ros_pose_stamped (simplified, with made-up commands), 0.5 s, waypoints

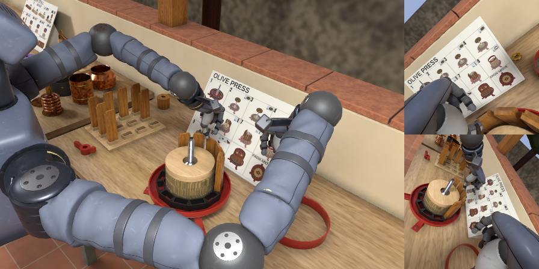R 540 -310 322, 0 0 -100, 34 94 0, 49, tips 15 3 125, 15 90 125, 6 44 75, -10 40 66, -22 39 60. L 589 -24 224, 4 0 -100, -99 -16 -4, 12, tips 15 -26 124, 16 -61 125, 7 -45 63, -10 -43 55, -22 -42 51. Base. Camera 4 -737 833, 50 66 -56, 81 -58 4
right_pose: {position: {x: 0.5400, y: -0.3098, z: 0.3218}, orientation: {x: -0.173, y: -0.985, z: -0.001, w: 0.000}}
right_gripper: {position: 0.0490}
right_thumb: {thumb_x: 0.0151, thumb_y: 0.0030, thumb_z: 0.1247}
right_index: {index_x: 0.0154, index_y: 0.0903, index_z: 0.1253}
right_middle: {middle_x: 0.0064, middle_y: 0.0437, middle_z: 0.0745}
right_ring: {ring_x: -0.0101, ring_y: 0.0399, ring_z: 0.0656}
right_little: {little_x: -0.0217, little_y: 0.0388, little_z: 0.0597}
left_pose: {position: {x: 0.5887, y: -0.0236, z: 0.2235}, orientation: {x: -0.763, y: 0.646, z: -0.013, w: 0.014}}
left_gripper: {position: 0.0119}
left_thumb: {thumb_x: 0.0149, thumb_y: -0.0261, thumb_z: 0.1240}
left_index: {index_x: 0.0155, index_y: -0.0614, index_z: 0.1255}
left_middle: {middle_x: 0.0067, middle_y: -0.0448, middle_z: 0.0630}
left_ring: {ring_x: -0.0098, ring_y: -0.0434, ring_z: 0.0555}
left_little: {little_x: -0.0217, little_y: -0.0417, little_z: 0.0506}
base: {forward: 0.0000, left: 0.0000, turn_left: 0.000}

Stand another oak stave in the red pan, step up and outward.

right_pose: {position: {x: 0.5401, y: -0.3094, z: 0.3217}, orientation: {x: -0.173, y: -0.985, z: -0.001, w: 0.000}}
right_thumb: {thumb_x: 0.0155, thumb_y: 0.0034, thumb_z: 0.1245}
right_index: {index_x: 0.0154, index_y: 0.0901, index_z: 0.1255}
right_middle: {middle_x: 0.0064, middle_y: 0.0437, middle_z: 0.0746}
right_ring: {ring_x: -0.0102, ring_y: 0.0398, ring_z: 0.0656}
right_little: {little_x: -0.0211, little_y: 0.0388, little_z: 0.0591}
left_pose: {position: {x: 0.5409, y: 0.0912, z: 0.2433}, orientation: {x: -0.593, y: 0.805, z: -0.010, w: 0.009}}
left_gripper: {position: 0.0399}
left_thumb: {thumb_x: 0.0150, thumb_y: -0.0085, thumb_z: 0.1240}
left_index: {index_x: 0.0145, index_y: -0.0834, index_z: 0.1255}
left_middle: {middle_x: 0.0058, middle_y: -0.0435, middle_z: 0.0737}
left_ring: {ring_x: -0.0097, ring_y: -0.0412, ring_z: 0.0620}
left_little: {little_x: -0.0217, little_y: -0.0403, little_z: 0.0573}
base: {forward: -0.0002, left: 0.0000, turn_left: 0.000}
